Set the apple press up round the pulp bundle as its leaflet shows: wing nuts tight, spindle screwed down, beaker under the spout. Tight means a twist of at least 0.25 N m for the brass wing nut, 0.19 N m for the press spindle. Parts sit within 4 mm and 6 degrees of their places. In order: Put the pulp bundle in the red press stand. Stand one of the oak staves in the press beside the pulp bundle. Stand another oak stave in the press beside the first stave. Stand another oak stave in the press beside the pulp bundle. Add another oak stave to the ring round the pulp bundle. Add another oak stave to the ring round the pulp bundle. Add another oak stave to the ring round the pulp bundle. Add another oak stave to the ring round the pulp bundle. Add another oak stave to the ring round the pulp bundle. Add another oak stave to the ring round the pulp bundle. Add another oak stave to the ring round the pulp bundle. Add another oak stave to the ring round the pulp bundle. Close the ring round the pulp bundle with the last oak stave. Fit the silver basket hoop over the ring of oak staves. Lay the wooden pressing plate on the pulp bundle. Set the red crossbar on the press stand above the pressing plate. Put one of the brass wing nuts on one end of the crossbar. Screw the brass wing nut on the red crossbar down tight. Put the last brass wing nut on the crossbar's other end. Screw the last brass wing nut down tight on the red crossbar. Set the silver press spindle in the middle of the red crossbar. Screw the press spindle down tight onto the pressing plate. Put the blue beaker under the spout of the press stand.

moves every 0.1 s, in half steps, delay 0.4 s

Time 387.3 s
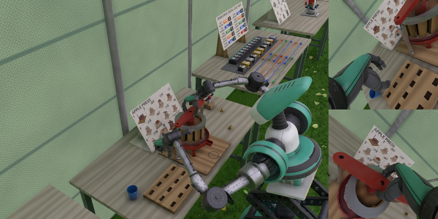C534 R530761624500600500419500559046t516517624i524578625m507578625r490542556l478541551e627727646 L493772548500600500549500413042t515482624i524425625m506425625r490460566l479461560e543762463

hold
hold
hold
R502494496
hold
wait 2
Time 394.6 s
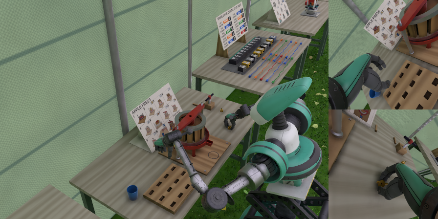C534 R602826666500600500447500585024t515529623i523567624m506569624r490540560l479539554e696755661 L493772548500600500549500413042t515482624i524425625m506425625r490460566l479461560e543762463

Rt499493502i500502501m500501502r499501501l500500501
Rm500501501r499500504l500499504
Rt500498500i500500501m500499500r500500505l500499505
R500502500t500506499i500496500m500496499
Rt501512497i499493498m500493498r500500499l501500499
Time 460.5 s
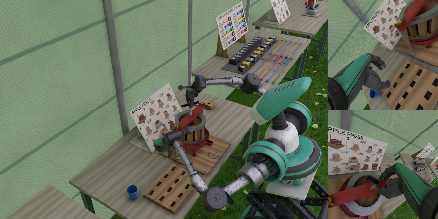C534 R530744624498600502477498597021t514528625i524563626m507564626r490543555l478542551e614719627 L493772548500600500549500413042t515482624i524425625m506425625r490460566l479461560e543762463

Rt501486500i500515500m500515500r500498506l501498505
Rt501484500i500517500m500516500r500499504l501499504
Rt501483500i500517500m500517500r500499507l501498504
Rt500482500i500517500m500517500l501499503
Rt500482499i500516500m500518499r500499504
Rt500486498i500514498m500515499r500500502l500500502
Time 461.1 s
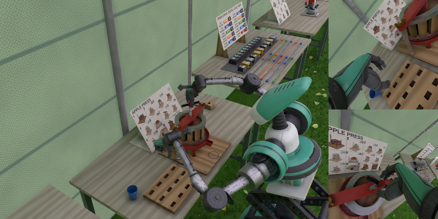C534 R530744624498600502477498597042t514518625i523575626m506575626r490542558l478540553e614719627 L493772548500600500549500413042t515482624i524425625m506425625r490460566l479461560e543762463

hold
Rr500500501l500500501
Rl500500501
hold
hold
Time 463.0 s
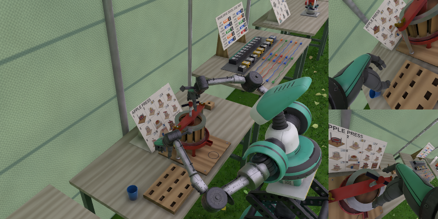C534 R533745622499600502477498597096t515488623i523601626m507606625r490540566l478539559e616716628 L493772548500600500549500413042t515482624i524425625m506425625r490460566l479461560e543762463

R515502489
R519502483e512486501
R530502466e518474495
R536500445e513474489
R519502429i500504499e492488474
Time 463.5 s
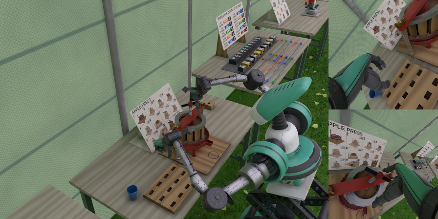C534 R536745619499600501477499597096t515488623i523601626m507606625r490540566l478539559e619713629 L493772548500600500549500413042t515482624i524425625m506425625r490460566l479461560e543762463

R491500422i500502499e471496454
R458500439e454512441
R435502460i501502499e445524436
R425504495e452530443
R430502525i502505498
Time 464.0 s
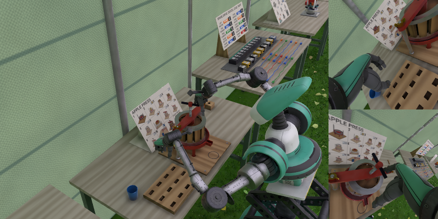C534 R542746610499600501477499597096t515488623i523604625m507606625r490540566l478539559e621709627 L493772548500600500549500413042t515482624i524425625m506425625r490460566l479461560e543762463

R452500555i502506498
R477500572
R511500577i500503499
R539502568m500504500e545480569
R565500540i499499501e557470570
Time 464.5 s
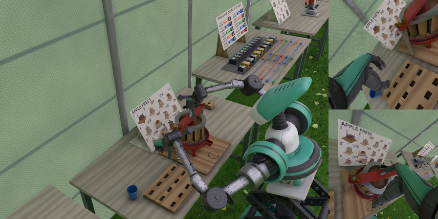C534 R528746603501600500478500597096t515488623i523602625m506605625r490540566l478539559e610714612 L493772548500600500549500413042t515482624i524425625m506425625r490460566l479461560e543762463

R577498509m499503500e558472560
R572498473e543478537
R555500448
R523502430m498499500
R493502422i500498501m499498500
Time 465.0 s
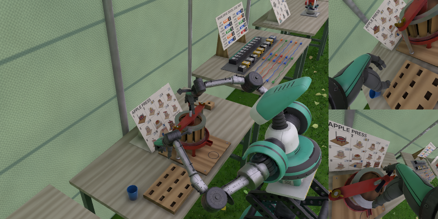C534 R531747618500600500477499597096t515488623i524606624m507607626r490540566l478539559e616712624 L493773548500600500549500413042t515482624i524425625m506425625r490460566l479461560e543762463

R461500434i500496502m500498500
R439502454i501495502
R427502489
R429502521i502498501
R448500554i502500500
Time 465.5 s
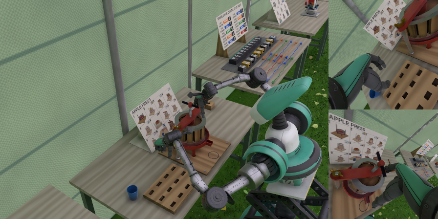C534 R542747608499600501477499597096t515488623i523609623m506608625r490540566l478539559e620709625 L493772548500600500549500413042t515482624i524425625m506425625r490460566l479461560e543762463

R473500572e499506510
R505502576i500502499e523492545
R535500570i499503499m501504499e541484567
R563500544i499504499e553480577
R575500515e555478564
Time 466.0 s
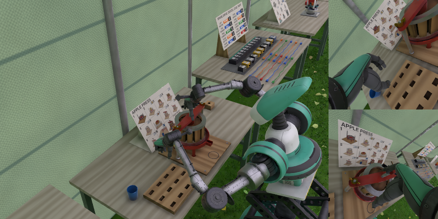C534 R526747605501600500478500597096t515488623i524603625m505604626r490540566l478539559e609715612 L493772548500600500549500413042t515482624i524425625m506425625r490460566l479461560e543762463

R573498477m499501500e543478539
R559498450m498500500e525482512
R529500430
R499502424m499499500
R463502432i500496501m500499500
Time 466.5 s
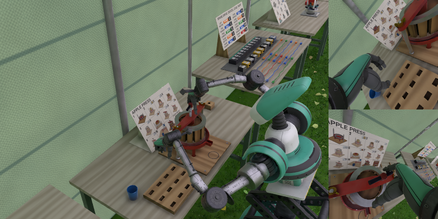C534 R535748618499600500477499597096t515488623i524605624m508608625r490540566l478539559e619711626 L493772548500600500549500413042t515482624i524425625m506425625r490460566l479461560e543762463

R441502452
R427502485i501497501
R429502517i501498501
R445502550i501500500
R469502568i501501500e487528517
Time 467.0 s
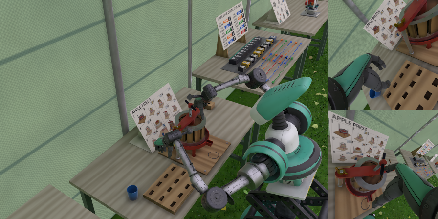C534 R540748604500600501478499597096t515488623i523608624m506607625r490540566l478539559e618709622 L493772548500600500549500413042t515482624i524425625m506425625r490460566l479461560e543762463

R501502578i500502499
R531502570m501503500e535494570
R559500548m500503500e553478575
R575498519e555476564
R573498483m499502500e545476541
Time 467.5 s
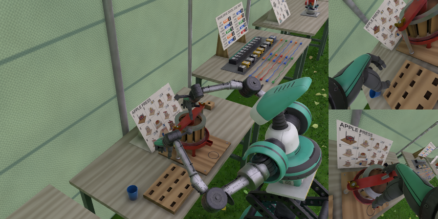C534 R526748606500600501478500597096t515488623i524603625m505604625r490540566l478539559e609716614 L493772548500600500549500413042t515482624i524425625m506425625r490460566l479461560e543762463

R559498454e535468510
R533500432i500504499m499499500e506472478
R505502421i500504499e483486457
R469502430
R442502450m500499500
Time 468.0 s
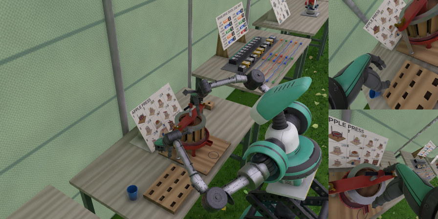C534 R536749618499600501477499597096t515488623i523601626m507608625r490540566l478539559e620713629 L493772548500600500549500413042t515482624i524425625m506425625r490460566l479461560e543762463

R427502481
R427502513i502499500
R443502546i502500500
R464500567
R497500576e515498537
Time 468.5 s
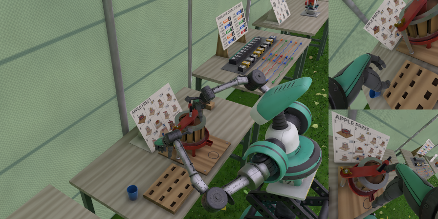C534 R537749602500600501478499597096t515488623i522608624m506607625r490540566l478539559e616710619 L493772548500600500549500413042t515482624i524425625m506425625r490460566l479461560e543762463

R523500573i499499500m501504499e534486558
R536500552
R532498526
R519498507m499502500
hold
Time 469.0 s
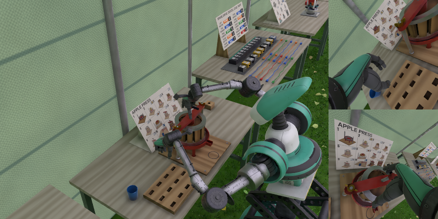C534 R525750611500600500477500597096t515488623i525607624m507604626r490540566l478539559e610715615 L493772548500600500549500413042t515482624i524425625m506425625r490460566l479461560e543762463

hold
Rm498500500
hold
Rm498499500
hold
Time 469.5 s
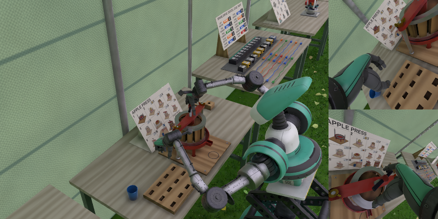C534 R531750619499600500477499597096t515488623i524606624m508608625r490540566l478539559e616713624 L493772548500600500549500413042t515482624i524425625m506425625r490460566l479461560e543762463

R506498502
R520498503m498498500
R532498502m498498501
R536498500
R532498498m496498501
R526498496
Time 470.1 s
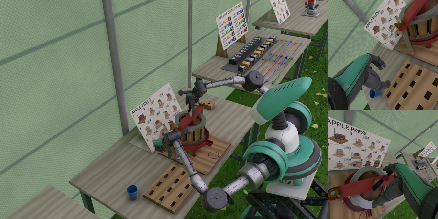C534 R531750619500600500477500597096t515488623i524606624m507608625r490540566l478539559e616713624 L493772548500600500549500413042t515482624i524425625m506425625r490460566l479461560e543762463

R520498495m494495501
Rm494494501
Rm493493501
Rm493491501
Rm492490501
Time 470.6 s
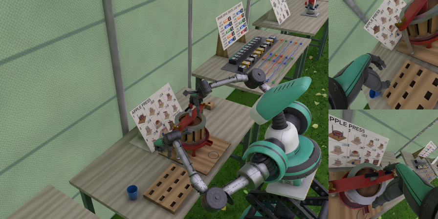C534 R536750618500600500476499597096t515488623i524606624m510610625r490540566l478539559e621711629 L492773548501600500549500413042t515482624i524425625m506425625r490460566l479461560e543762463

hold
R512496497m491489501
R516496493m491488501
R518496493
Rm490486502
Rm490484502
Rm489483502
Rm489482502
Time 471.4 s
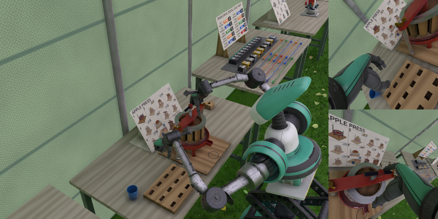C534 R537750618500600500475500597096t515488623i524606624m509611624r490540566l478539559e621711629 L492773548501600500549500413042t515482624i524425625m506425625r490460566l479461560e543762463

R512494497m489480502 L500500496500500502500t500504500i500496500m500496500
R504494502m489479502 L483510487496498506500t500510500i500490500m500490500
R496492504m489479502 L462526475493494513500t500515500i500485500m500486500
R492488503m490480502 L441542464489492517500t500514500i500487500m500487500
R492482501 L425552457485490521500i500492500
R496470498 L417558456484490523500
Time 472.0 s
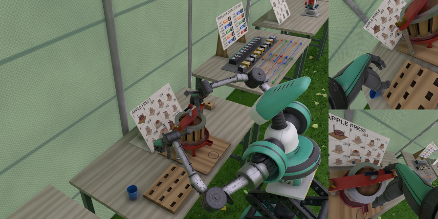C534 R537750618500600500474500597096t515488623i524606624m509611624r490540566l478539559e622711630 L492773548500600500549500413043t515482624i524424625m506424625r490460566l479461560e543762463

R500454496m495488500e496484474 L415558454484490525500t500501500
R503438492m497490500e498478468 L414560452486490525500
R508434497m499494500e502478474 L412560452486490525500
R513432513m505509500e511480487 L411562456484490523500
R524438534500498500500m506514499e527478510 L417558462485490521500
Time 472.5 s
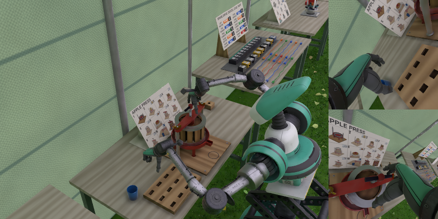C534 R534749620500600499476501597096t515488623i524606624m500601627r490540566l478539559e619712627 L475784540487599490555499416076t515499625i524408625m506408625r490460566l479461560e544764462

R546466557500494500500m506512499e549486547 L434548470487492519500
R563498574500492500500m505507499e569494575 L454530477491494515500
R572526581500492500500 L477514490
R570538581500492500500
R568544580500492500500
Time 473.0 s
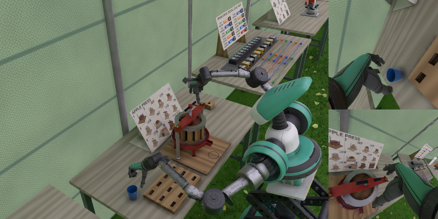C534 R538732623500600500476500597096t515488623i524606624m502602626r490540566l478539559e621707623 L451801527470592474563499422076t515499625i524408625m506408625r490460566l479461560e543768465

R568546580500492498500e581528569 L500500500500500502500
R568546580500492498500e584528558
R568546580500492498500 L502498500
R568544580500492500500
R568544580500492500500
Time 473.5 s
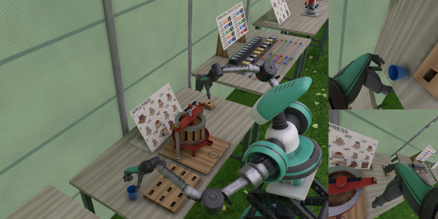C534 R554740643499600500469499595096t515488623i524606624m506606625r490540566l478539559e640709644 L447804525466589471564500423076t515499625i524408625m506408625r490460566l479461560e542770467

R568546580500492500500
R568546580500492500500e584544524
R568546580500494498500
R567544578500494500500
R567546578500492500500
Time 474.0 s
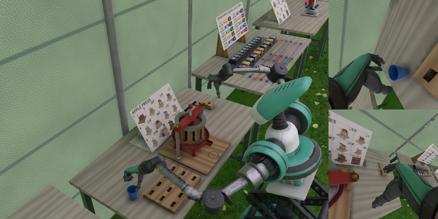C534 R571751663499600500462499593096t515488623i524606624m506606625r490540566l478539559e661719657 L447803525465589471564500423076t515499625i524408625m506408625r490460566l479461560e543769467

R568546580500492500500
R567544578500492500500
R561542572500492500500
R548532557
R535522540500496500500
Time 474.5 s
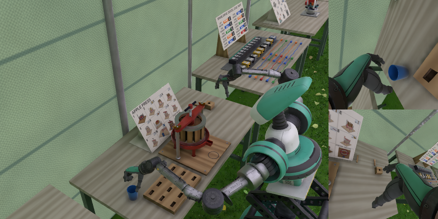C534 R588763682499600500456500590096t515488623i524606624m506606625r490540566l478539559e681732661 L447804525465589471564500423076t515499625i524408625m506408625r490460566l479461560e543769467

R517510519
hold
hold
hold
hold
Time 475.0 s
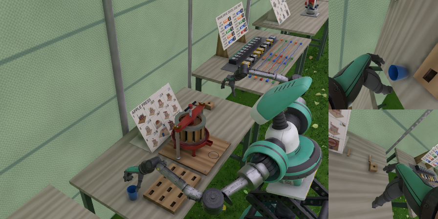C534 R601772697499600500451500587096t515488623i524606624m506606625r490540566l478539559e695742660 L447803525465589471564500423076t515499625i524408625m506408625r490460566l479461560e543769467

L496512502
L492528503
R500500500 L492544503
L494548500
L498542500
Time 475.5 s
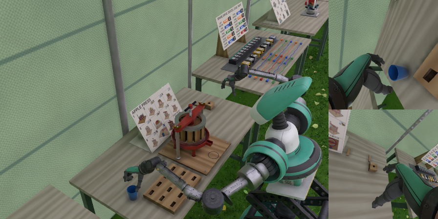C534 R601772697499600500451500587096t515488623i524606624m506606625r490540566l478539559e695743660 L447803525465589471564500423076t515499625i524408625m506408625r490460566l479461560e543769467

L500532500
L500518500
hold
L500500500
hold
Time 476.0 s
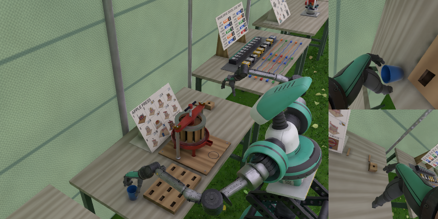C534 R601772697500600500451500587096t515488623i524606624m506606625r490540566l478539559e695743660 L445814525465589471564500423076t515499625i524408625m506408625r490460566l479461560e543772468

hold
Lt500496500i500506500m500505500
hold
Lt500496500i500506500m500505500
Lt500496500i500506500m500505500
Lt500496500i500506500m500505500
Lt500496500i500505500m500505500
